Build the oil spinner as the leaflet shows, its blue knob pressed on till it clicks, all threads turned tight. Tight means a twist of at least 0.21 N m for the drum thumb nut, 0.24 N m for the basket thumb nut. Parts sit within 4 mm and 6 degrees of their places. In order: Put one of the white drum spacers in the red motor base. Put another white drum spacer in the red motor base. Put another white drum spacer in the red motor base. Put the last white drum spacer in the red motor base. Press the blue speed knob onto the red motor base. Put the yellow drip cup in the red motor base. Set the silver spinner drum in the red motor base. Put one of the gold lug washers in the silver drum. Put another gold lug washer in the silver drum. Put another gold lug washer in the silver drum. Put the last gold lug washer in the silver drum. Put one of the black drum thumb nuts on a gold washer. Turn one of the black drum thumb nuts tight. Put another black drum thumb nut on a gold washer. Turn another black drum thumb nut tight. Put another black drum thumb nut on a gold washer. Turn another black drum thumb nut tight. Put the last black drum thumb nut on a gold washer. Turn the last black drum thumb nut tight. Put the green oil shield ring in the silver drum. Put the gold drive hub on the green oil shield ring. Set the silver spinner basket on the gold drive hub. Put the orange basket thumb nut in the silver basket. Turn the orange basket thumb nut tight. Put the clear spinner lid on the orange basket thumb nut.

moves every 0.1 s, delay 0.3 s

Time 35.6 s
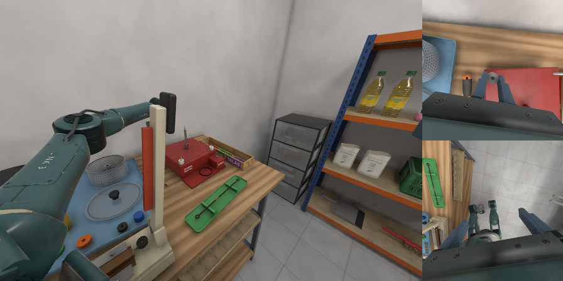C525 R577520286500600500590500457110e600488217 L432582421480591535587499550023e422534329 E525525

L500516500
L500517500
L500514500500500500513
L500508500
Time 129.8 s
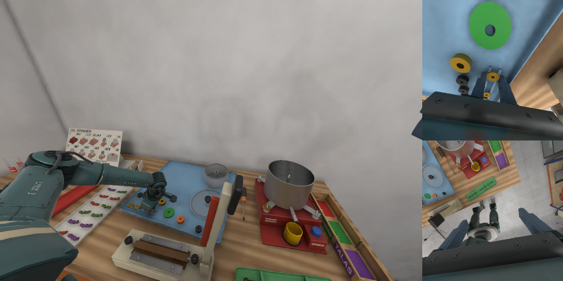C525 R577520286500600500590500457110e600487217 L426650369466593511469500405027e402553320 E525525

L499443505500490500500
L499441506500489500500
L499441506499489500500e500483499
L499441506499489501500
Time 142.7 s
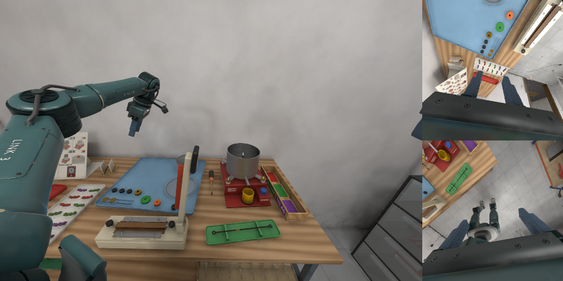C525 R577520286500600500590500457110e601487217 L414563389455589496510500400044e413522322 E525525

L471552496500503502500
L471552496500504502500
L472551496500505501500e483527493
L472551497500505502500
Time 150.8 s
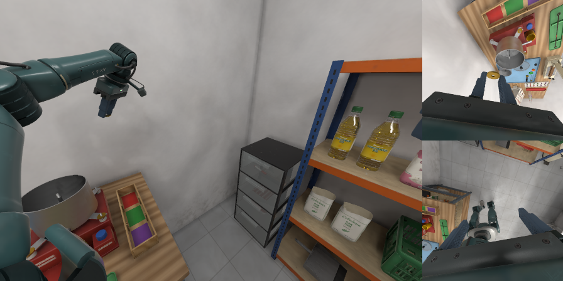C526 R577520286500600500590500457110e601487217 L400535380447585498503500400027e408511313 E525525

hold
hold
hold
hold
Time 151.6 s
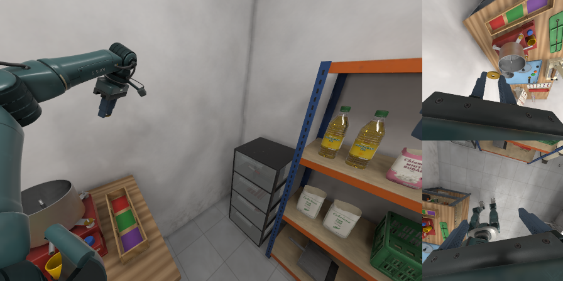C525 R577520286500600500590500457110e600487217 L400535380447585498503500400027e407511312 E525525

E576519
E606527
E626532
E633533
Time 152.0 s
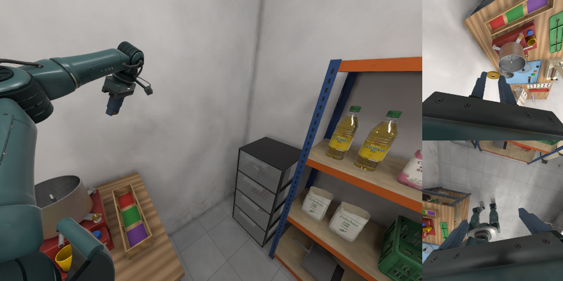C526 R580520281500600500588500452110e599487211 L410535386447585502497500400027e413510318 E529526

E624531
E602526
E568517
hold
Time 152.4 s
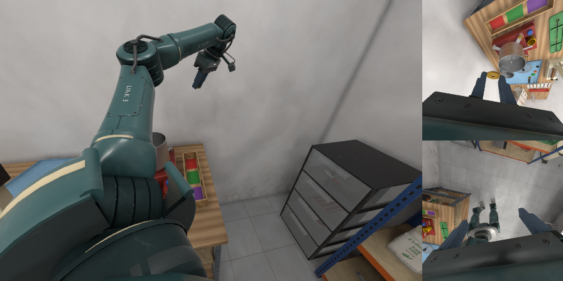C533 R595517235500600500553500415110e578484165 L496532409454585527449500414027e466508348 E557533

hold
hold
hold
hold
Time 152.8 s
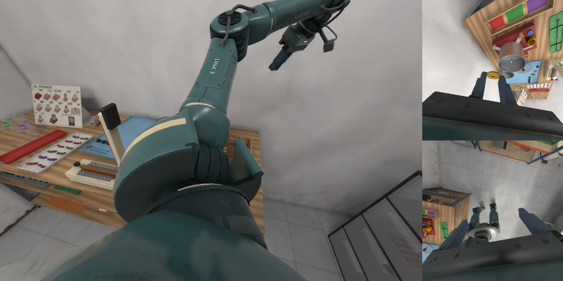C539 R591515201500600500520500402110e550483141 L560530399467585541422500438027e511506352 E578538

hold
L499502501
L494513506500498500500
L488527513500495500500
L482540520500492500500
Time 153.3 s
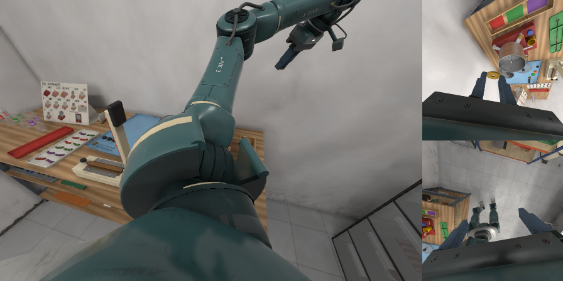C539 R591515199500600500518500402110e549483140 L563530398468585542421500439027e512506352 E579539

L478548524500491500500
L476552526500491500500e484532515
L476552526500492500500e487535514
L476552526500493500500e487530510
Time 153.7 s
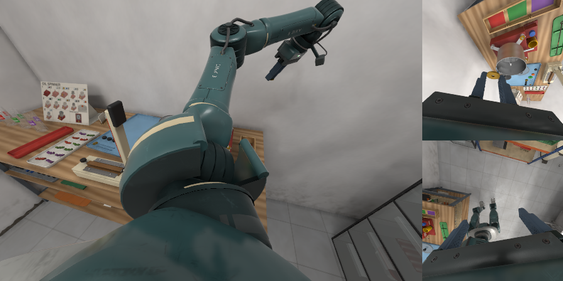C539 R591515199500600500518500402110e549483140 L556547406463585538428500431027e507514358 E579539

L475553527500493500500e491527508
L476552527500494500500e492525505
L475552527500496500500e493523504
L476551527501497500500e497521503
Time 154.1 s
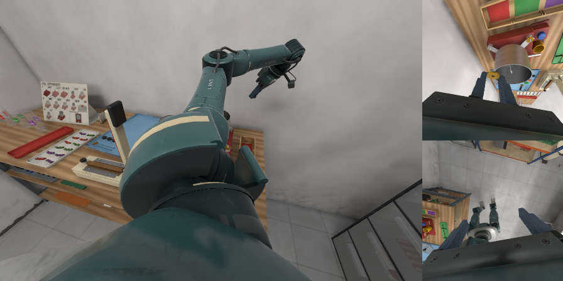C539 R591515199500600500518500402110e549483140 L546567416459585534435500424027e503525362 E579539

L476551527501497500500
L478549525500498499500
L482545521500499499500
L489536514
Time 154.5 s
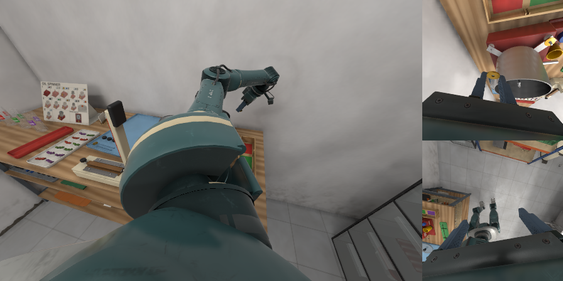C539 R591515199500600500518500402110e549483140 L534594430456584531442499419027e502537364 E579539

L496527506
L500515501
L501504500
L501499500500499500500
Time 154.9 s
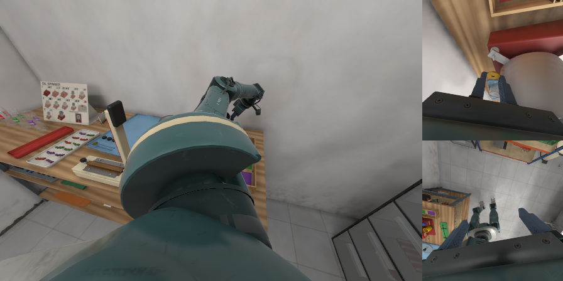C539 R591515199500600500518500402110e549483140 L528609436456585530443500418027e506542363 E579539

L500499500
L500500500500500500500
hold
L500501500
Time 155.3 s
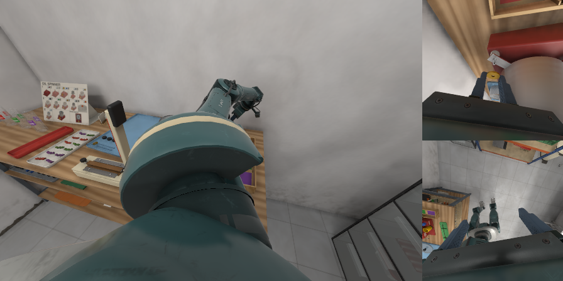C539 R591515199500600500518500402110e549483140 L529611436456585530443500418027e507544363 E579539

L500508501
L500515501
L501515501
L500512501
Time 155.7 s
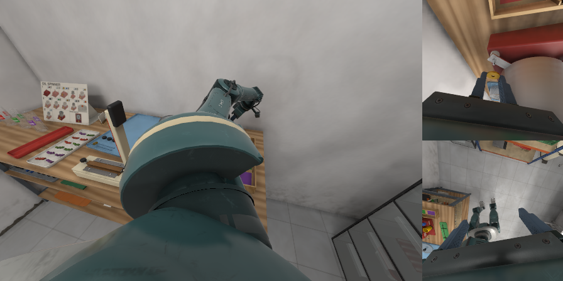C539 R591515199500600500518500402110e549483140 L529612436457585530443500418027e507544363 E579539

L500510500
L500508500
hold
hold
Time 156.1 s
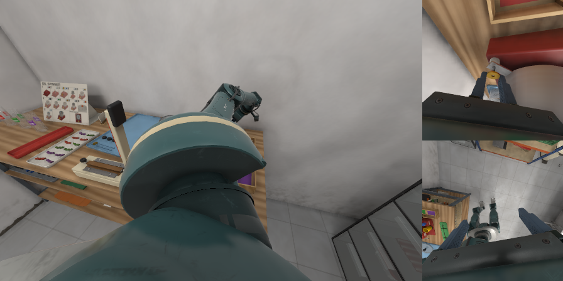C539 R591515199500600500518500402110e549483140 L528618437456585530443500418027e511548362 E579539

hold
L500500500
hold
L500502500
L500504500501500500511
hold
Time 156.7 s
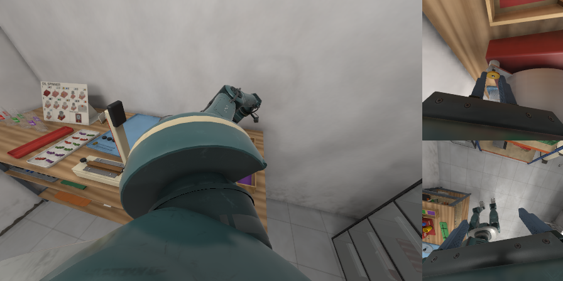C539 R591515199500600500518500402110e549483140 L529620437456585530443500418027e512549362 E579539

hold
hold
L500498500
L501485499
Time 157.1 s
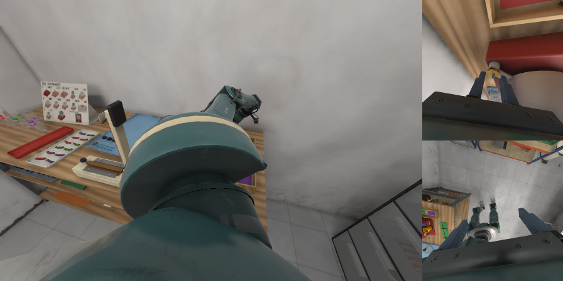C539 R591515199500600500518500402110e549483140 L529621437457585531443501418038e512549362 E579539

L502470498
L510459492
L519453485499500500500
L522450479499501500500
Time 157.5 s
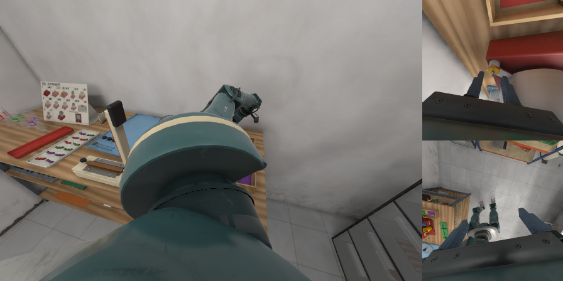C539 R591515199500600500518500402110e549483140 L529618436456585531443500418038e510547362 E579539

L522449476
L521448475500501500500
L521447474
L521448474500502501500e504482497
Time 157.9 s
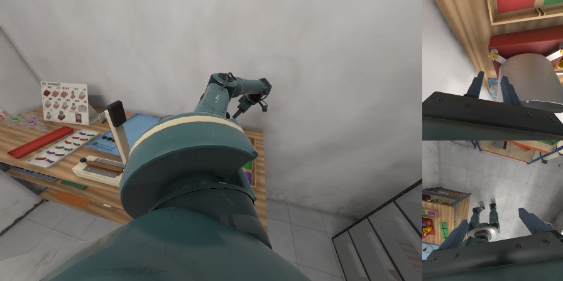C539 R591515199500600500518500402110e549483140 L537595429457585531442500419038e503537364 E579539

L521449474500504501500e506480496
L521448474499505500500
L521448475499506500500
L521449475500507500500e513471491
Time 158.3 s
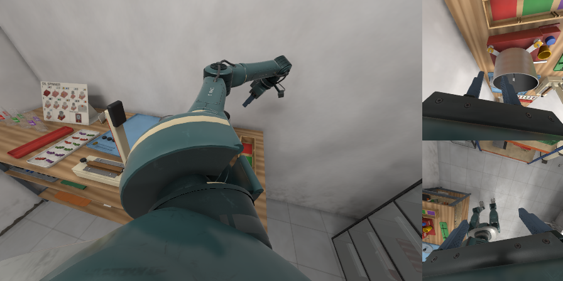C539 R591515199500600500518500402110e549483140 L545574419458585532440501420038e503532363 E579539

L521449476500507501500e512460484
L519450477500507500500e513459482
L517456479500507500500e513465482
L513466484500506500500e510474484
